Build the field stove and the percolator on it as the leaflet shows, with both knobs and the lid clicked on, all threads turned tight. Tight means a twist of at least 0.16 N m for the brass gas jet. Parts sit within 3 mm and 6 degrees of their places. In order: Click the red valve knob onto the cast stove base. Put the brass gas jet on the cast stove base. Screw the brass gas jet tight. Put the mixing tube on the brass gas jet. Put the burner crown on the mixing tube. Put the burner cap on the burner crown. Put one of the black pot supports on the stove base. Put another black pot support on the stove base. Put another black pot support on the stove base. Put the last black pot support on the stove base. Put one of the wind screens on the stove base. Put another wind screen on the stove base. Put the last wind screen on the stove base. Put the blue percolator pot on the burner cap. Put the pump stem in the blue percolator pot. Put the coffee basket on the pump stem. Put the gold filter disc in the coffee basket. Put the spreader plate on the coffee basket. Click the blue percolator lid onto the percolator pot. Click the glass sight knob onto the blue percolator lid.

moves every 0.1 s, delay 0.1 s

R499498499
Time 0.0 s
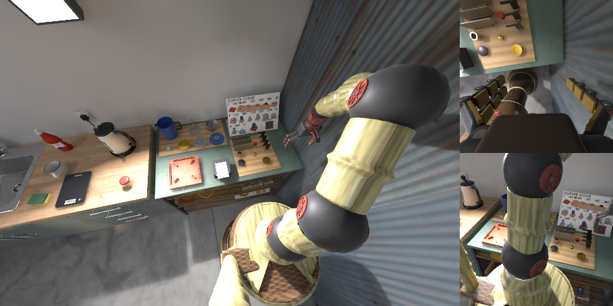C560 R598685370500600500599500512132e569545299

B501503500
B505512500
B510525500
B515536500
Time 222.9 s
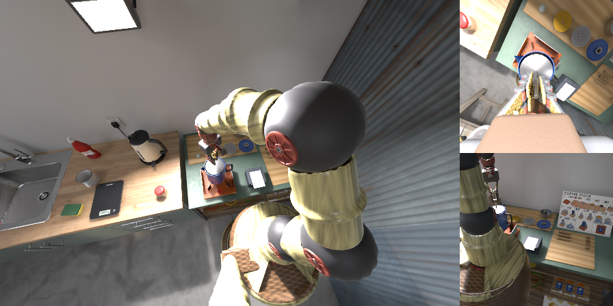C560 R483679343501600499567500574015e529540282

R501539499
R502540499
R502539498501500501500
R502538498
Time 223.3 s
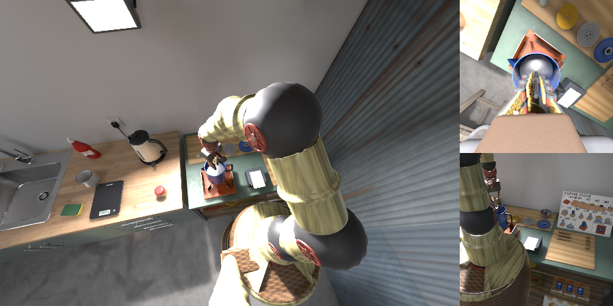C560 R483696343501600499567500574015e523546290

R502532498
R502524499
R501515499
R501509499
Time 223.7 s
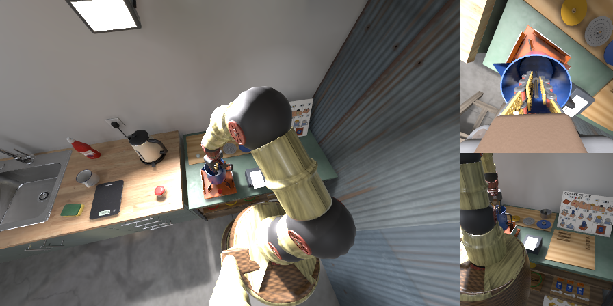C560 R484711342500600500567500574015e518553298

R501507498
R502506498500500500511
R502503499
hold
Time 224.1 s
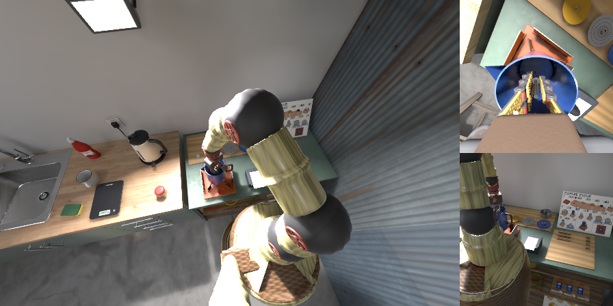C560 R483715342500600500567500574015e516556300

R501500499
hold
hold
R501497499
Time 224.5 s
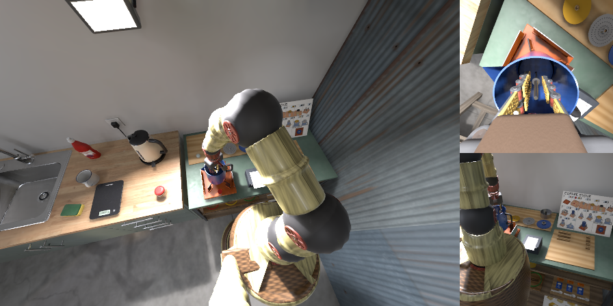C560 R483715342500600500567500574026e516556300

R501489499
R501479499
R502466499
R502456499
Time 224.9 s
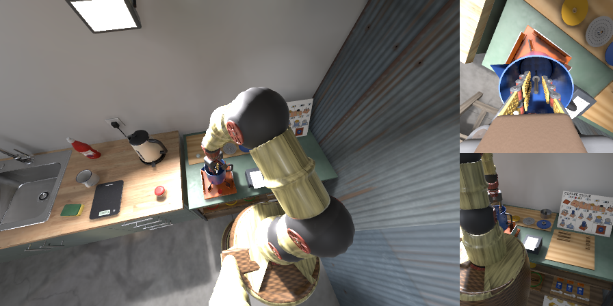C560 R484710342500600500567500574026e518554298

R501450499
R501451500
R502458504
R504469510
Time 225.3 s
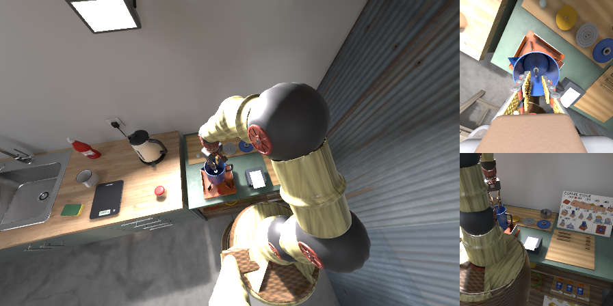C560 R483690343500600500567500575026e525544288

R509484520
R513495530
R517508537
R518516542
